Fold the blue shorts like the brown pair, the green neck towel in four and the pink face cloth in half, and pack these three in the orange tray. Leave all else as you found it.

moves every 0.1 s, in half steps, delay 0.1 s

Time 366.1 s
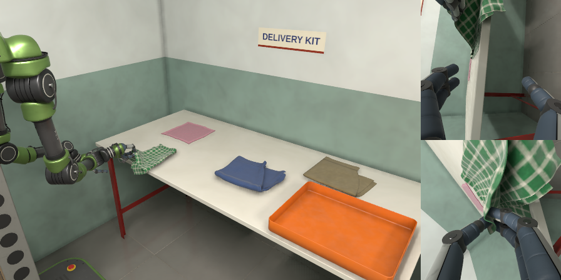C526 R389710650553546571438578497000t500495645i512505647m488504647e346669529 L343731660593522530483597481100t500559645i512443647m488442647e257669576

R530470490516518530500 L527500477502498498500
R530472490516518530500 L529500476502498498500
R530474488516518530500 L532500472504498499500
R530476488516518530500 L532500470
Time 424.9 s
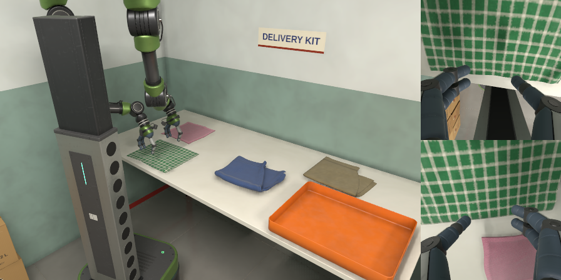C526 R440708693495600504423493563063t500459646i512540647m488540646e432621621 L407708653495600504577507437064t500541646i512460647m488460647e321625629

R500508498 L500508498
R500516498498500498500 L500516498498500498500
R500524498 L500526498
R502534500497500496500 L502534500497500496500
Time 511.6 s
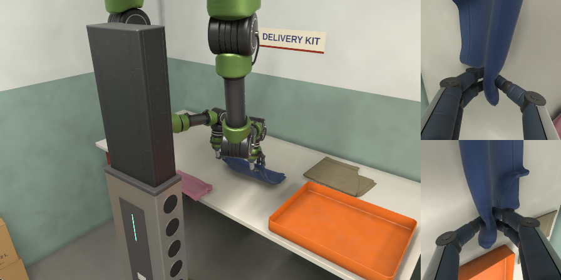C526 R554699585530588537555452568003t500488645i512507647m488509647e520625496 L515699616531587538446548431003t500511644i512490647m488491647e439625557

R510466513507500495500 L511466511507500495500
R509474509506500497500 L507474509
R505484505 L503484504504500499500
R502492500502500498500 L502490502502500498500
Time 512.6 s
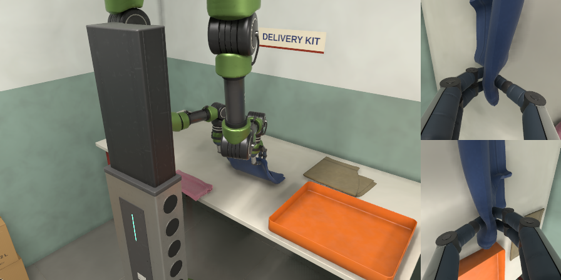C526 R556693588533585541553447566003t500488645i512507647m488509647e519625495 L517693619533585541447553434003t500510644i512490647m488491647e439625556

R510470515505500495500 L508470515504500497500
R513462522507500495500 L513460522507500495500
R519450529509500493500 L520450529509500493500
R524444533509500493500 L524444533511500493500
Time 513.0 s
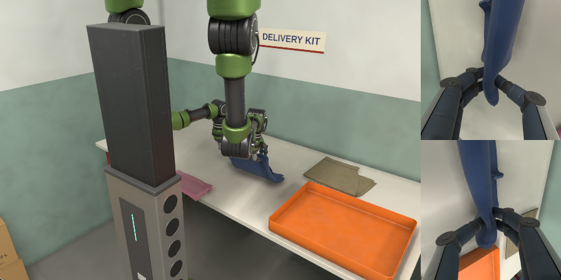C526 R558688591535583543552444565003t500488645i512507647m488509647e520625496 L519688622535583544448556435003t500510644i512490647m488491647e439625557

R530440536511500491500 L528440536511500491500
R534440537511500491500 L531440538511500491500
R536440537511500491500 L534440537509500491500
R538440535509500493500 L538440537509500493500
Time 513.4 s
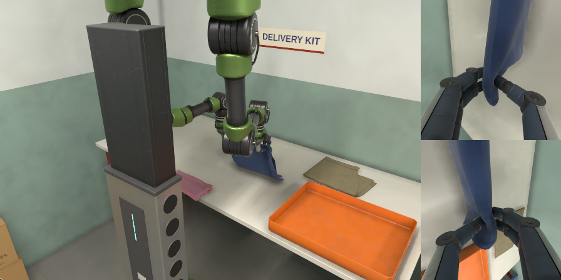C526 R563678598539578549549438561003t500488645i512507647m488509647e521624499 L524678628539578548451562439003t500510644i512490648m488491647e442624559

R540444535509500493500 L540442537509500493500
R544444536509500493500 L542446538509500493500
R546448536507500493500 L546448536509500493500
R548448534507500493500 L546450534509500493500
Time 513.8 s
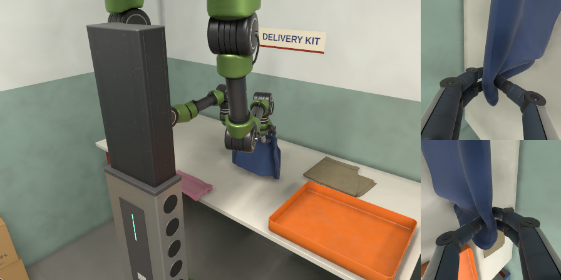C526 R570669604542574552547433558003t500488645i512508647m488510648e523622504 L531669635542574552454567442003t500510644i512490648m488491647e447623563

R548450532507500493500 L550448533509500493500
R551450531509500493500 L550450533509500493500
R555452527509500493500 L553452527509500493500
R558456520509500493500 L556456521507500493500
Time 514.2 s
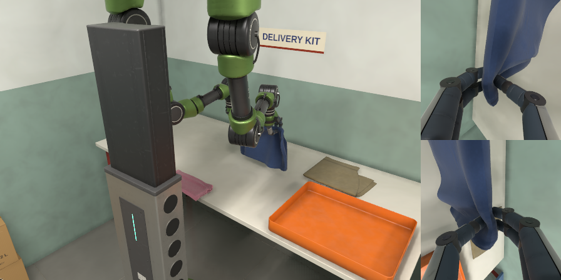C526 R579660610544570555544429555003t500488645i512508647m488510648e527620510 L540661641545570556456571445003t500510644i512490648m488491647e453620567

R555462511507500493500 L555460511507500495500
R550468502507500495500 L552468503504500497500
R541474497 L541474497504500497500
R531480496504500497500 L531480496504500497500
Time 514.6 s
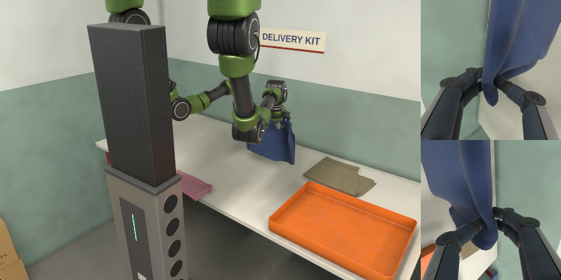C526 R588654613546567558542426552003t500489644i512508647m488510648e531619513 L550654644546567558458574448002t500510643i512490648m488491647e460617571

R517488496
hold
R500496498
L498498500
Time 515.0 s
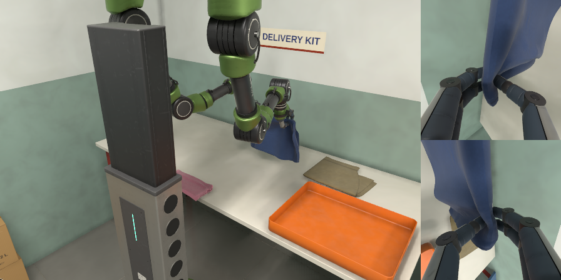C526 R592653612547565559541424551003t500489644i512508647m488510648e532618513 L553653643547566559459576449002t500510643i512490648m488491647e463616571

hold
hold
hold
hold
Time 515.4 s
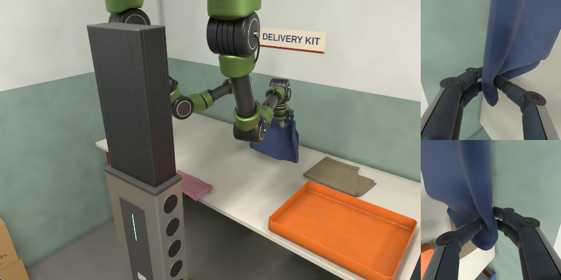C526 R592653613547565559541424551003t500489644i512508647m488510648e532618513 L553653644547566559459575449002t500510643i512490648m488491647e463616571

hold
hold
hold
hold
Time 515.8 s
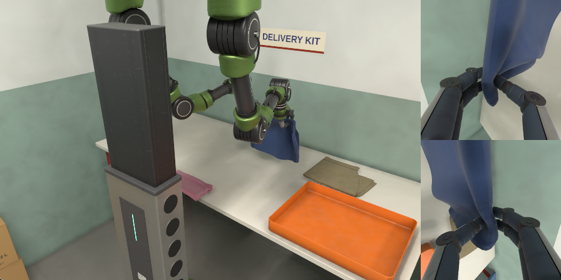C526 R592653613547565559541424551003t500489644i512508647m488510648e532618513 L553653644547566559459575449002t500510643i512490648m488491647e463616571

hold
hold
hold
hold
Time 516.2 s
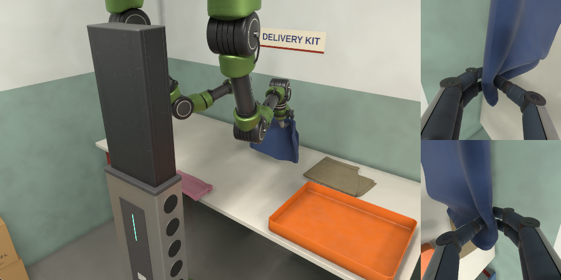C526 R592653613547565559541424551003t500489644i512508647m488510648e532618513 L553653644547566559459575449002t500510643i512490648m488491647e463616571

hold
hold
B500499500
B500494499
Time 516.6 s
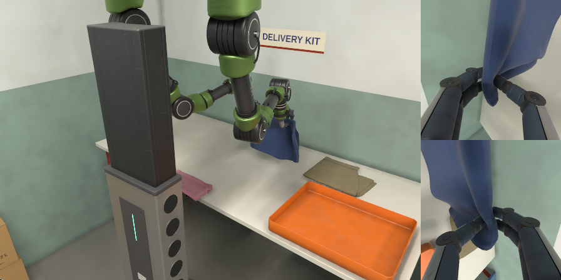C526 R592653613547565559541424551003t500489644i512508647m488510648e532618513 L553653644547566559459575449002t500510643i512490648m488491647e463616571

B499486499
B498476498
B497467498
B497460497
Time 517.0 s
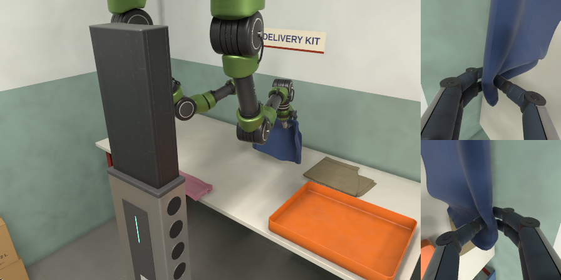C526 R596652608548565559541424551003t500489644i512508647m488510648e536618510 L557653640548566558459575449002t500510643i512490648m488491647e467616568

B496453496
B496447496
B495441496
B495437495
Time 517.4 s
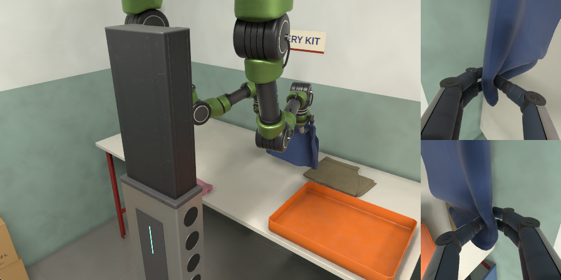C526 R613653593548565558542424551003t500489644i512508647m488510648e550618496 L575653624548566558458575449002t500510643i512490648m488491647e481616555

B495434494
B495432494
B494431495
B494431495
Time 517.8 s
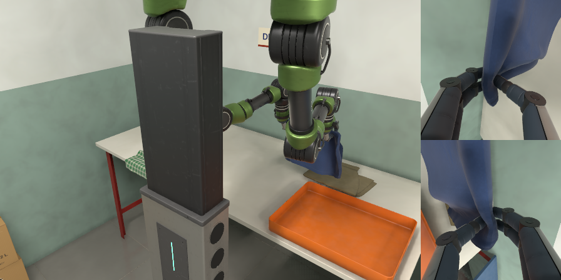C526 R635653572549565558542424550003t500489644i512508647m488510648e570618477 L597653604549566557458575450002t500510643i512490648m488491647e502616537

B495433495
B495435495
B495439495
B495444495
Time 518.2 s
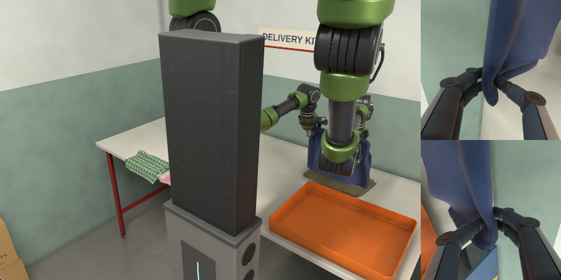C526 R656653550550565557543424549003t500489644i512508647m488510648e590618456 L619653583550566557457575451002t500510643i512490648m488491647e523616517

B496450496
B496456497
B497463497
B498471498
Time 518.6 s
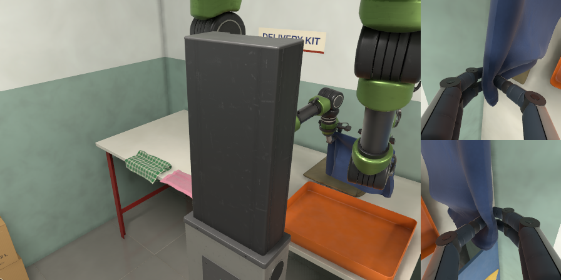C526 R672653534550565557544424549003t500489644i512508647m488510648e605618440 L635653567550566556456575451002t500510643i512490648m488491647e539616502

B499480498
B499489499
hold
hold
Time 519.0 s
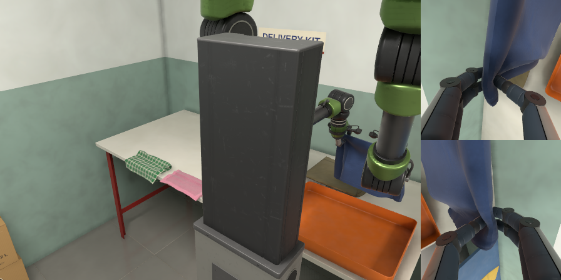C526 R678653528550565556544424548003t500489644i512508647m488510648e611618433 L641653561551566556456575451002t500510643i512490648m488491647e546616495

hold
hold
hold
hold
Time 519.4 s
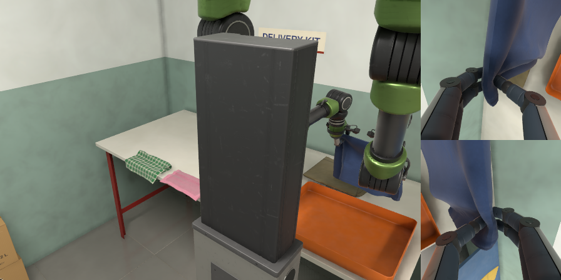C526 R676652529551565556544424549003t500489644i512508647m488510648e611618433 L639653562551566556456575451002t500510643i512490648m488491647e545616495

hold
hold
hold
hold
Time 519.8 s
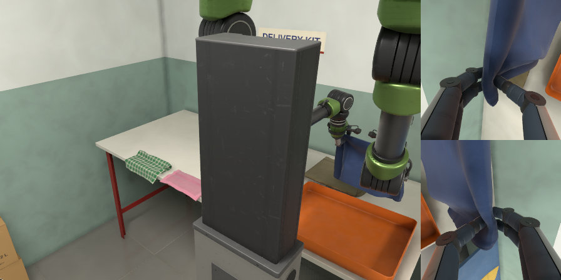C526 R677653528551565556544424549003t500489644i512508647m488510648e611618433 L640653562551566556456575451002t500510643i512490648m488491647e546616495

hold
hold
hold
hold
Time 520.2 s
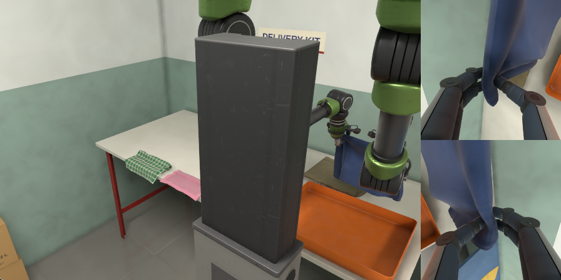C526 R677653529551565556544424549003t500489644i512508647m488510648e611618433 L640653562551566556456575451002t500510643i512490648m488491647e546616495

hold
hold
hold
hold
